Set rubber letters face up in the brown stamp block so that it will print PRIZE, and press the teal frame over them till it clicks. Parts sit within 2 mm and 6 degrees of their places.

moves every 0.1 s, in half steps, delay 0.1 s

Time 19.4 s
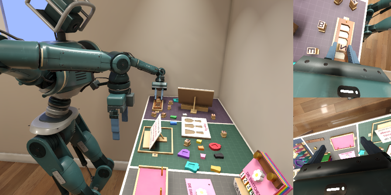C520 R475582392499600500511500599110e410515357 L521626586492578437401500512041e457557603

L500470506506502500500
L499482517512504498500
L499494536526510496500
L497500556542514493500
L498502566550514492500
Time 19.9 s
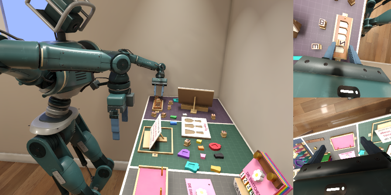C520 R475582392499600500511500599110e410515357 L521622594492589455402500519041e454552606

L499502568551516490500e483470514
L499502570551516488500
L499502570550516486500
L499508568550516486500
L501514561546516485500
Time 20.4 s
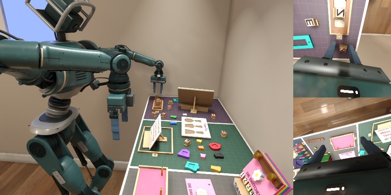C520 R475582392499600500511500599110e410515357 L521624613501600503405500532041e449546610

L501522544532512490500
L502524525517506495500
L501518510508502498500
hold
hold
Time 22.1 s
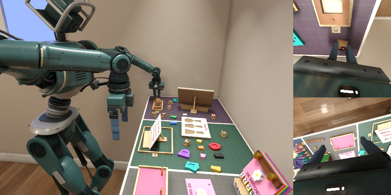C520 R475582392499600500511500599110e410515357 L520635618507598519406500534024e449549610

L500472500500498500500
L501454497500492500500
L499444492500482500500
L498448480500460500500
L497458472500440500500
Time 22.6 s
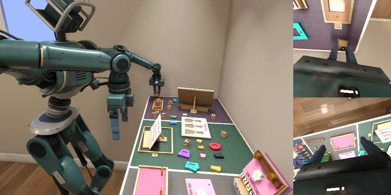C520 R475582392499600500511500599110e410515357 L520625617505598519403501523024e447546611

L499474463500428500500e524488488
L498488461500424500500e527492485
L496496461502422499500e529496485
L496500461502422499500
L497500459502422499500
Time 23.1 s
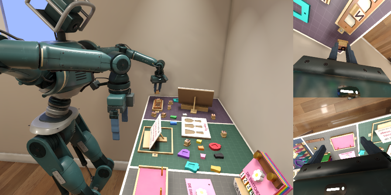C520 R475582392499600500511500599110e410515357 L519620607491598518411500455024e453544608

L497500459501422497500
L497500459501422497500
L497500459499422498500
L499502456499422498500
L499502458500422500500
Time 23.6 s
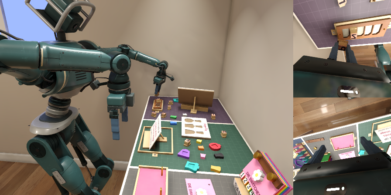C520 R475582392499600500511500599110e410515357 L518620595482598507465500406024e457546605

L499500458502422499500
L499500458502422499500e502494499
L501500458501422497500
L503500457499422498500
L502500460500422500500
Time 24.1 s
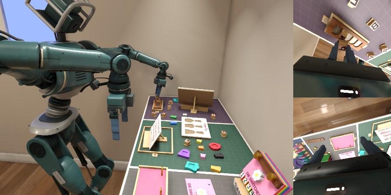C520 R475582392499600500511500599110e410515357 L518620584482598493537500407024e457546605

L502500460502422499500
L504500459501422497500
L504502461499422498500
L503502463500426500500
L502504466500432500500e494492506
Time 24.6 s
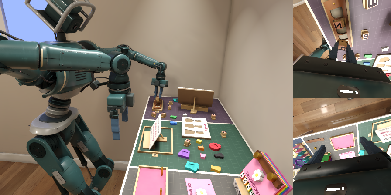C520 R475582392499600500511500599110e410515357 L518620572492598482590500457024e455546607

L503510476500452500500
L502514487500472500500
L501524496500488500500
L499528498
L500518500
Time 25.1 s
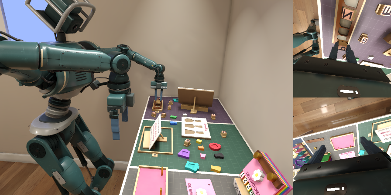C520 R475582392499600500511500599110e410516357 L519624568497598480599500487024e455546606

hold
hold
L498502501
L496502501
L494504500
L496508499
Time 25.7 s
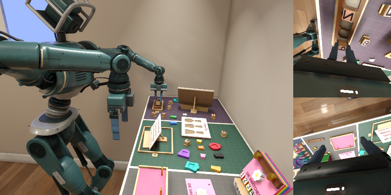C520 R475582392499600500511500599110e410516357 L518626568497598480599500487024e455547607

L498510501
L500510500
L500510500
L500510500
L500510500
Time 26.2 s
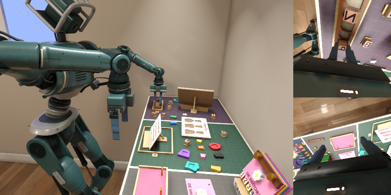C520 R475582392499600500511500599110e410516357 L518629568497598480599500487024e455548606

L500510500
L500510500
L500508500
hold
hold
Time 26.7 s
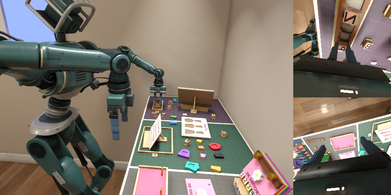C520 R475582392499600500511500599110e410516357 L518630568498598480599500487024e455548606

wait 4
L500504500500500500510
L500502500500500500509
L500500500
L500494500
L500478500
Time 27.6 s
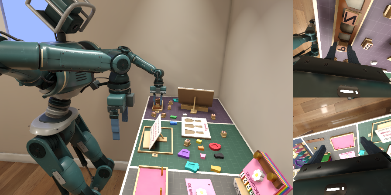C520 R475582392499600500511500599110e410516357 L518631568498598480599500487033e455548606

L501464502502498499505
L501468508503498497500
L502478518506500492500
L500488540509500482500
L501490561514498472500
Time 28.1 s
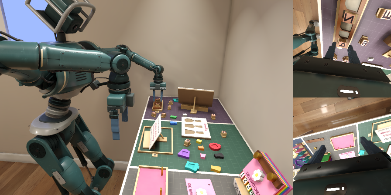C520 R475582392499600500511500599110e410516357 L518623571503599483599495488038e450546610

L500494567517496467500
L501498563516498470500
L500504546512500479500
L498508528506500487500
L500508513
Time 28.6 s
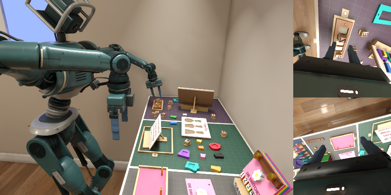C520 R475582392499600500511500599110e410516357 L519623586528596496595472488038e437546616

hold
hold
hold
L504510501500498500500
L509520501497498499496
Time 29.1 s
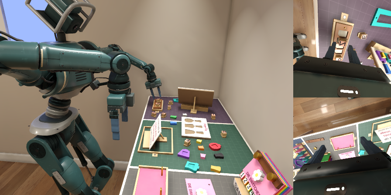C520 R475582392499600500511500599110e410516357 L519625587529596496595471488038e437546616

L509526501
L506524500498500501475
L504516501
L502508499
hold
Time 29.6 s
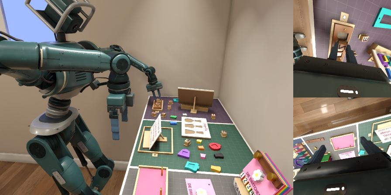C520 R475582392499600500511500599110e410516357 L521629587529595495595470489024e440547615

hold
L503500501502500512500e520494491
L503494501504500524500
L502490499505500530500
L500488500506500532500
L500492500506500525500
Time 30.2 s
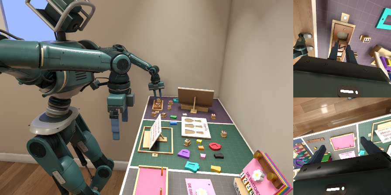C520 R475582392499600500511500599110e410515357 L521627587512599498599488488024e449546610

L499496498504500518500
L500498500501500510500
hold
hold
hold
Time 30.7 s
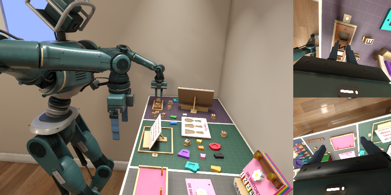C520 R475582392499600500511500599110e410515357 L521627587500600500599500488024e453546608

hold
L497502499
L497504499
L500508500
L500510500
L500512500
L500514500
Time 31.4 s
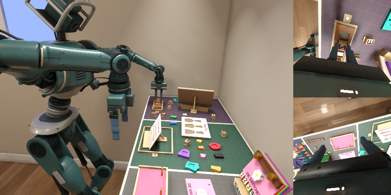C520 R475582392499600500511500599110e410515357 L521628587500600500599500488024e453547608

L500518500
L503502501500500500500
hold
L502500499
hold
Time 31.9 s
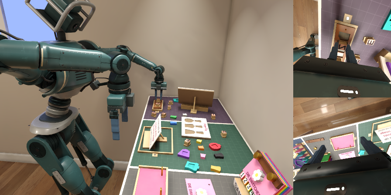C520 R475582392499600500511500599110e410515357 L521628587500600500599500488024e453547608

L502500499500500500500
hold
L502500499
L502502499
L502504499
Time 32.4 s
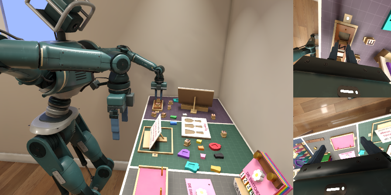C520 R475582392499600500511500599110e410515357 L521628587500600500599500488024e453547607

L502508499
L502510499
hold
hold
L502502499500500500510
